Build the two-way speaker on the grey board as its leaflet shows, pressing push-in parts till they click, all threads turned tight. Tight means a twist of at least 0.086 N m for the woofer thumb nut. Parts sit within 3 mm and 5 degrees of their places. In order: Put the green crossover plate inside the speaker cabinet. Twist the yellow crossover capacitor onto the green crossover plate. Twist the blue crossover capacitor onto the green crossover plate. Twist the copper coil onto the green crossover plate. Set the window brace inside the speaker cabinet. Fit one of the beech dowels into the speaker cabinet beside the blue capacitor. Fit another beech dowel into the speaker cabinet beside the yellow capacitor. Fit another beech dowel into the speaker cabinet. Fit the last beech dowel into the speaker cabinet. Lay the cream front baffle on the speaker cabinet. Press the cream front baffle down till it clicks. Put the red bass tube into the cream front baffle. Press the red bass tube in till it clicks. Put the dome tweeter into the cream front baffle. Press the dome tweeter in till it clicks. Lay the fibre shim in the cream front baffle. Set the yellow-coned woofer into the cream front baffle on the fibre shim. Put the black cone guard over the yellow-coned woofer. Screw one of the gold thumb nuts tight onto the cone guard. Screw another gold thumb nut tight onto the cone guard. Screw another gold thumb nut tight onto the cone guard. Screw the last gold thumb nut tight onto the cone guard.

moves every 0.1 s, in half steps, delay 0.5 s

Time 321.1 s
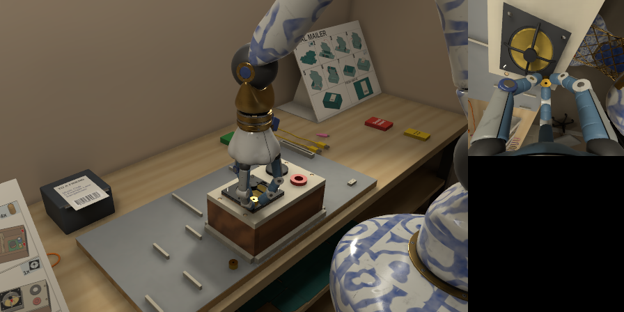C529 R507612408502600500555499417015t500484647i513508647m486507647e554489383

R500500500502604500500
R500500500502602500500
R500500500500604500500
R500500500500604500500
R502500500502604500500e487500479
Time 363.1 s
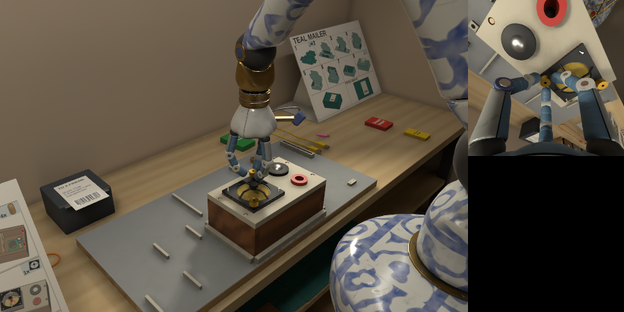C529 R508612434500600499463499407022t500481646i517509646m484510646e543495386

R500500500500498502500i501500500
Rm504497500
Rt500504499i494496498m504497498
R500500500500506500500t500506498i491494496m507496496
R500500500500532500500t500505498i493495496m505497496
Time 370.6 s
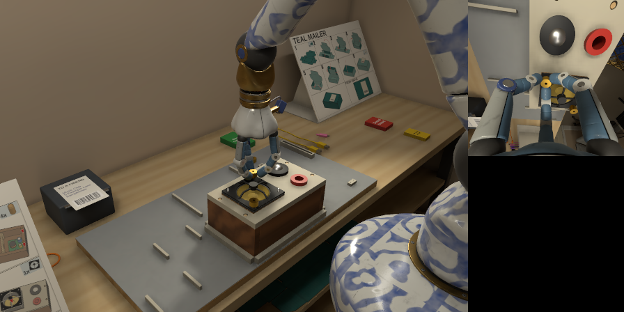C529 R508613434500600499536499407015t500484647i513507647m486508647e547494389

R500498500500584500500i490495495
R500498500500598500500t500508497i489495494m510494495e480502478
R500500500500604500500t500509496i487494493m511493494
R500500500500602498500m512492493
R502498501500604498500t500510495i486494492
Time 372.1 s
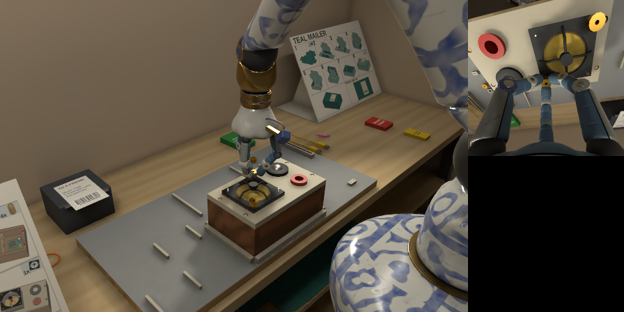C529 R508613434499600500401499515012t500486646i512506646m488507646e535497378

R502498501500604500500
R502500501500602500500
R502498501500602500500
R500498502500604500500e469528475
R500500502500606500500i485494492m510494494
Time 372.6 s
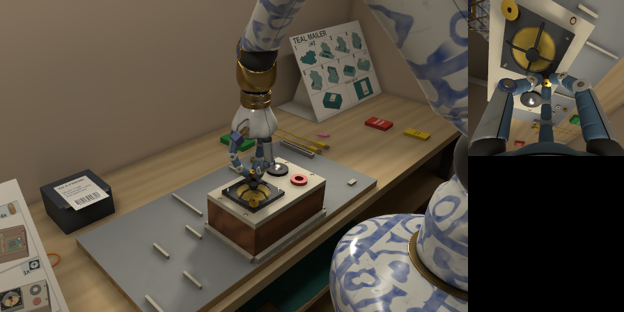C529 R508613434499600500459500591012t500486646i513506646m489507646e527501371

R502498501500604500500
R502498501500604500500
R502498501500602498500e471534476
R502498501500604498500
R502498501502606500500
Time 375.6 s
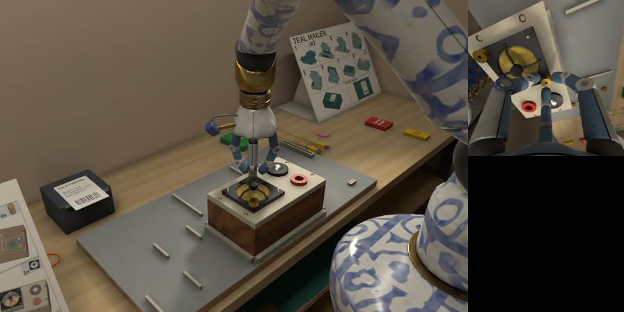C529 R508613434500600501491499600023t500481647i517509647m483510647e527502370

R500498500500398498500
R500500500500398498500
R500500500498398500500
R500500500498396500500
R500500500500396500500e518494516
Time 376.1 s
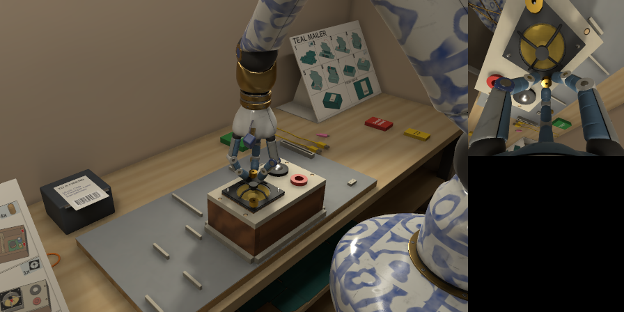C529 R508613434500600500417499555023t500481647i517509647m483510647e532498375

R500500500500396500500
R500498498500396500500
R502498500500398500500
R502500500500396500500
R500500500500398500500t500503500i497499500m502498500e514498515
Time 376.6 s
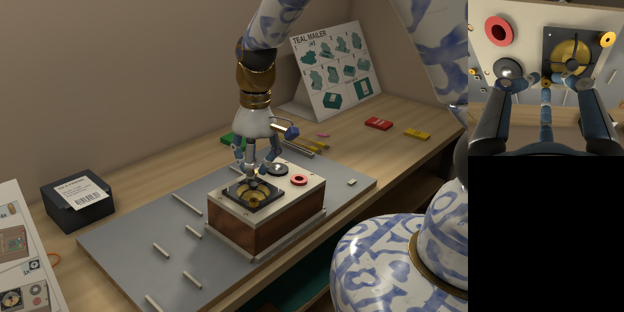C529 R508613434500600500412500452023t500481647i517509647m483510647e539495382

R500500500500408500500t500505500i495497500m504497500
R500500500500426500500t500506500i495497500m505497500
R500500500500458500500t500503500i495497500m505498500
Rt500500499i495497500m503499500
Rt500504498i495497497m505498497
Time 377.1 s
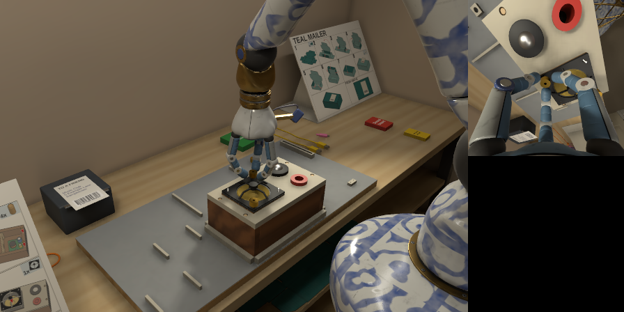C529 R508613433500600500482500402023t500481647i517509647m483510647e544494387

R500500500498500500500t500509496i490495494m509495495
Rt500510496i490494493m510494494
hold
R500498500500506500500
R500498500502532500500
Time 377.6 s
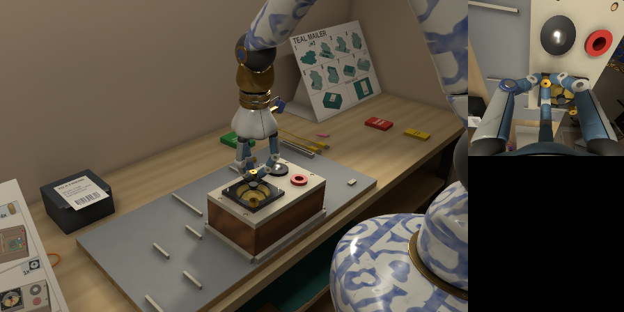C529 R508613434500600500536500407015t500484647i513507648m487507648e546494389

R500498500502560500500
R500498500500582500500
R500498500500598500500t500510495i488493493m511492493e481504480
R500498500500604500500t500511495i487492492m512491493
R502498500500604500500i486491491m512491492
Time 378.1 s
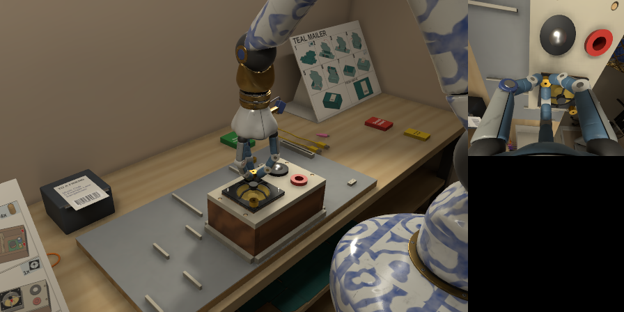C529 R508613434500600499534499406012t500485647i512507647m488507646e546494389

R502498500500602500500i486492492
R502498500500604500500e476506477
R502498500500604498500i487491492
R500498500500604498500
R502498501502604500500
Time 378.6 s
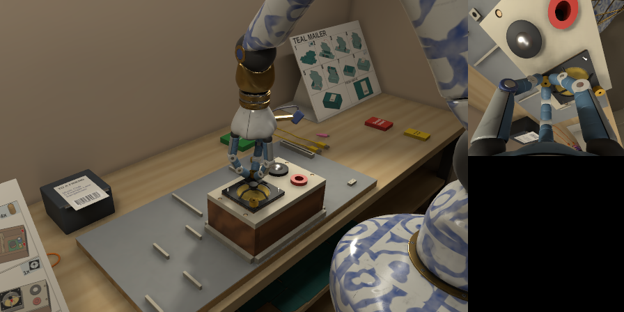C529 R508613433500600500457500410012t500485647i512507647m488507646e542495385

R502498500502604500500
R502498500500604500500e475512475
R502498500500604500500
R502498500500604500500
R502498500500604500500
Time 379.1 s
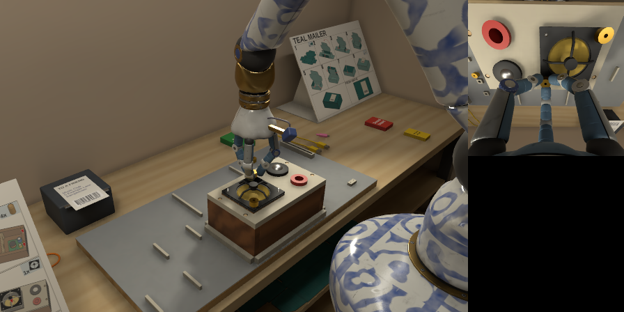C529 R508613434500600499401500486012t500486647i511507646m488507646e536496380

R502498500502604500500e471518474
R502498500502604500500
R502498500500602500500
R502498500500604500500e471524476
R502498500500604500500
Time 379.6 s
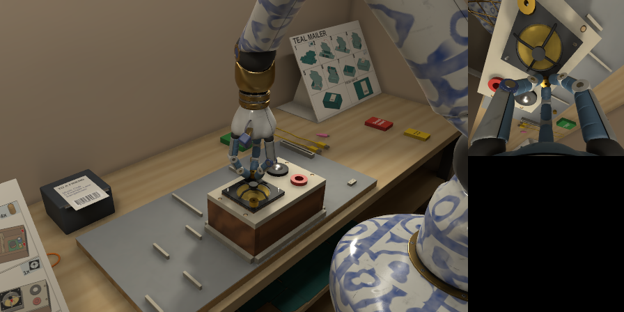C529 R508613434500600500441500581012t500486647i512507647m488507646e529500373

R502498500502604500500t500511494m511490493
R502498500502604500500e471530474
R502498500500604500500
R502498500500604500500
R502498500502604500500e474532478
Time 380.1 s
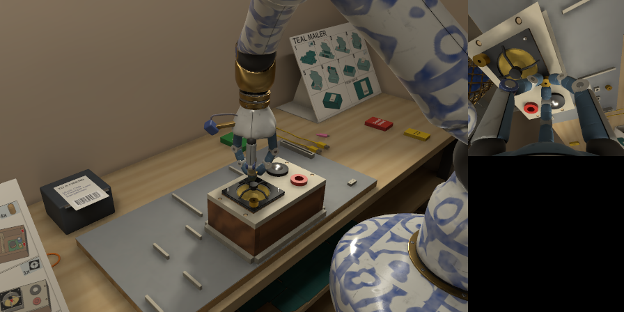C529 R508613434500600500535500594012t500486647i512507647m488507646e521507366

R500498500502604500500
R500498500500604500500
R500498500500604500500e480534484
R500498502502602500500t500509496i491493494m509493495
R500498502502590500500t500503499i497497499m503498499
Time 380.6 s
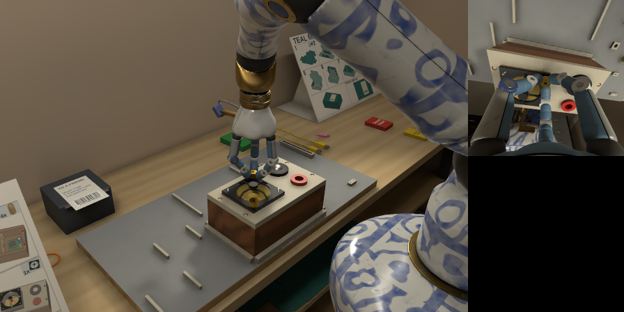C529 R508613434500600499595500531012t500485647i512506646m488506646e515513362

R500498502500570500500t500499500i501500500m500500499e485524491
R500498502500512500500t500499500i501500500m499500500
R500498502500454500500t500498499i502501499m499500499
R502500500500418500500t500497499i502501499m498500499
R500500500500402500500t500497500i503501499m498501499e517472512
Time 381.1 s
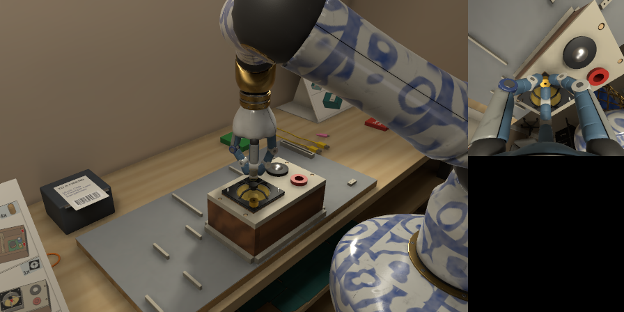C529 R508613433500600500573500432012t500485646i511507646m487507647e508523356

R500498500498396500500i503501500
R500500500498396500500i502501500
R500500502500396500500e522470515
R500498500500396500500m500501500
R500498498500394500500m500501501
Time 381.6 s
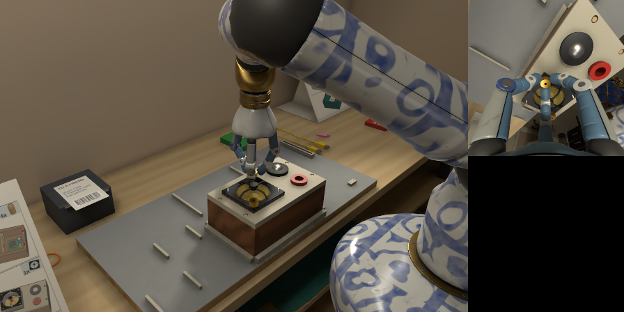C529 R508613434500600500587500451018t500482646i514508646m485508646e510520358

R502500500500398500500e523472519
R500500500500398500500
R500500500500396500500
R500498500498394500500
R500498500498396500500e524480523
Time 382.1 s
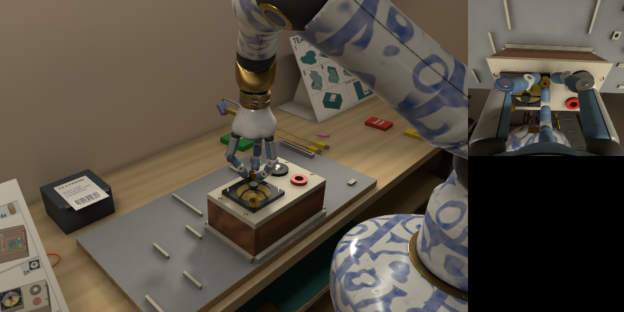C529 R508613434500600500589500546022t500481647i516509646m483509646e517511363

R500500500500396500500
R500500500500396500500
R500498500500398500500
R500500500500396500500
R500500500500398500500e522488521
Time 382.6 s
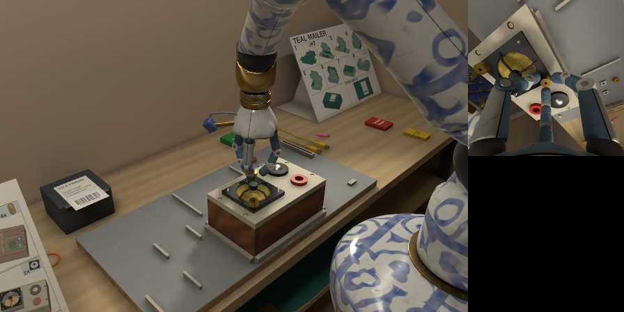C529 R508613434500600499511501599022t500481647i516509646m483510647e524504369

R500500500500396500500
R500500500498398500500
R500498500498398500500
R500498500500396500500e518492516
R500500500500396500500
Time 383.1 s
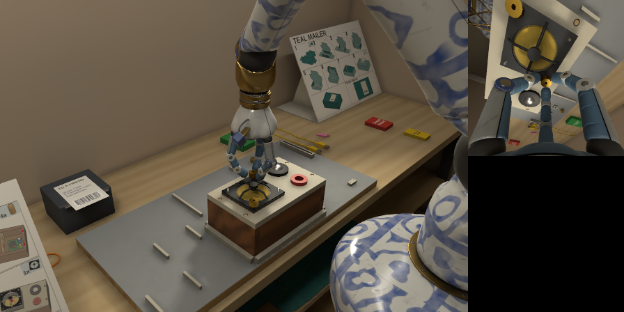C529 R508613434500600500430500571022t500481647i516509646m483510647e530499374

R500500498500396500500
R500500500500398500500
R502500500500396500500
R500498500500398500500
R500498500498398500500e516498515
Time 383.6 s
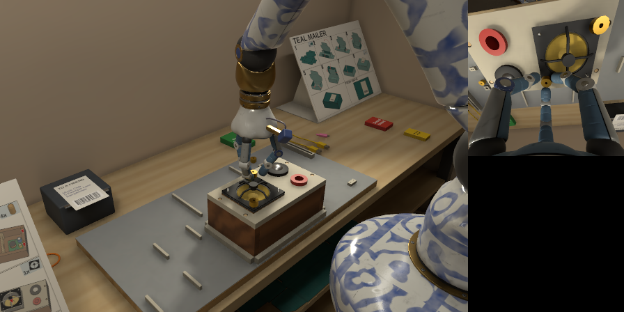C529 R508613434500600500405500469022t500481647i516509646m483510647e538496381

R500500500498400500500t500503500i498499501m503498500
R500500500500408500500t500505500i497498501m505497500
R500500500500424502500t500505500i496498500
R500500500500458502500t500505500i495497500m505497500
Rt500500499i495497500
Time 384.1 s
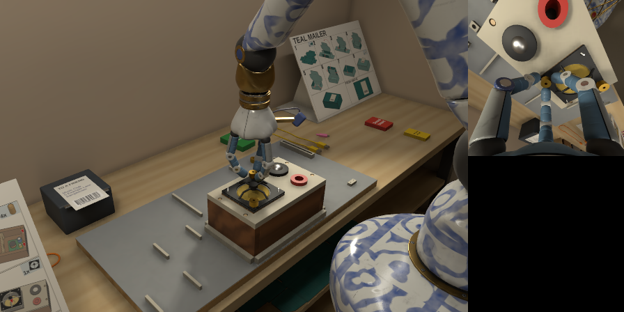C529 R508613434500600500472500404022t500481647i516509646m483510647e543495386

Rt500503499i496497498m505498498
Rt500507496i491495494m510495494
R500500500500506500500t500510496i489494493m512494493
R500500500500530500500i488494493m512494493
R500498500500560500500t500509496
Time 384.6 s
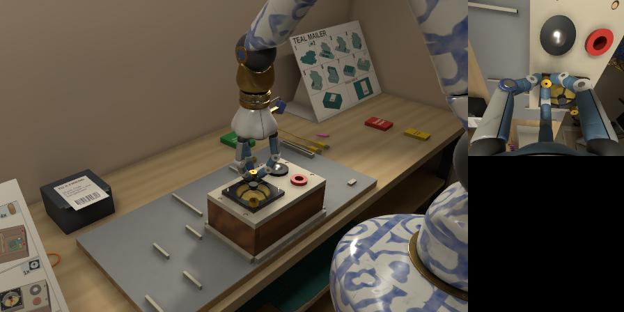C529 R508613434500600500536500407015t500485647i514508647m487507647e546494389

R500498500500584500500i488494493e481502482
R502500500500598500500t500510495i487493492m513493492
R502500500500604500500t500511494i485492491m515492491
R500498500500604498500t500513493i484491490m516491489
R500498500500604498500m517491490
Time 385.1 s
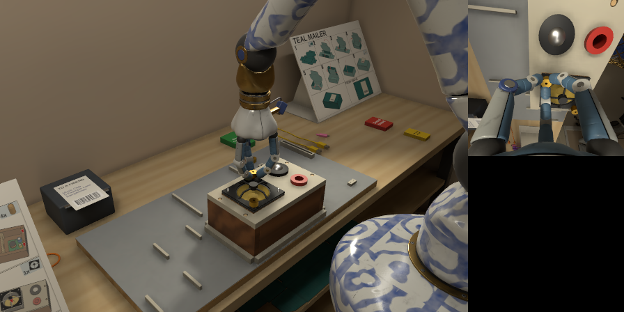C529 R508613434500600500527500404012t500486646i513507647m488506647e546494389

R500498500500604500500t500512494e478506479
R502498500500604500500i483492490m516491490
R500498500500604500500
R500498500500604500500
R500498500500604500500e475510475
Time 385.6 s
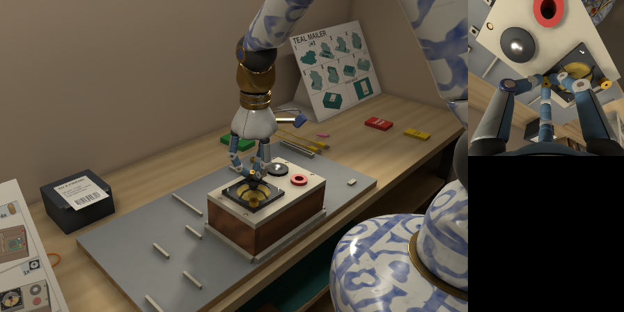C529 R508613434500600500433500426012t500486646i513506646m488506646e540495383

R500498500500606500500
R500498500502602500500
R500498500502604500500i482494490m515489490
R500498500500604500500e471516474
R500498502500606500500i481496490m514487490
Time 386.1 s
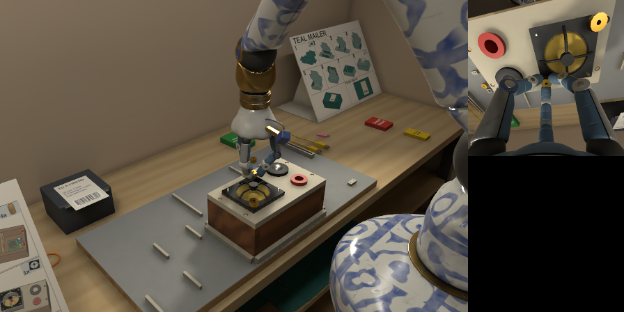C529 R508613434500600500401500515012t500486646i513506646m489507646e534498377

R500498502500602500500
R500498502500604500500t500511495i483497492m512488492
R500498502502602500500t500512494i481497490m514487490e471526472
R500498502502604500500
R502498501502604500500
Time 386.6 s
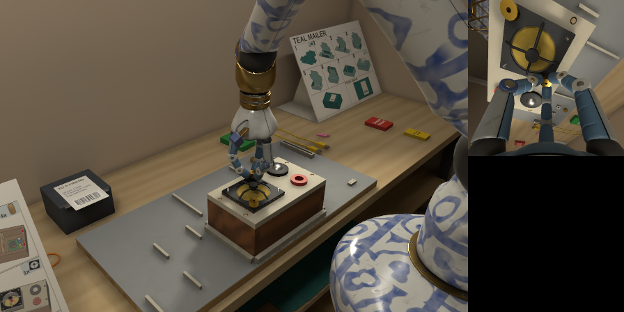C529 R508613434500600500450500587012t500486646i513505646m489508646e528501372

R502498501500604500500t500511495i483500493m511487492e472528478
R502498500500604500500t500512494i482499491m512485490
R502498500502606500500i481499491m512484490
R500498502502606500500t500512494i485496492m510484491e474534480
R500498502500604500500t500513493i484495491m511483490
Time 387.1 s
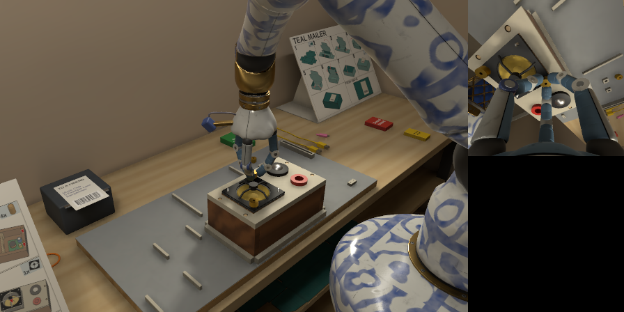C529 R508613434500600500545500589012t500486646i513504646m489508647e520507366

R500498502500600500500m510482490
R500500500500574500500t500512494i487499494m508481491e482526486
R500498498500548500500t500513494i486500494m510479490
R500498498500538500500t500513493i484501493m510478489
R500500500500536500500
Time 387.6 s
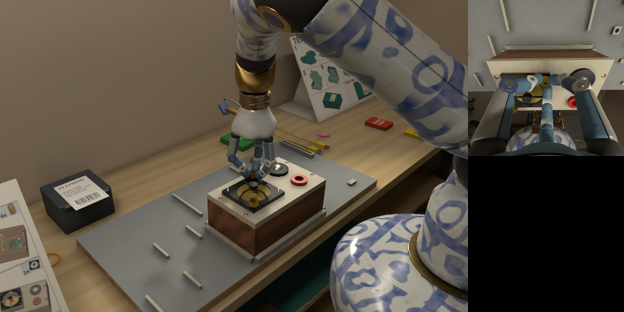C529 R508613434500600500600500502012t500485647i511507646m490510646e512517359

R500500500500536500500
R500500500500486500500i486496493
hold
hold
hold
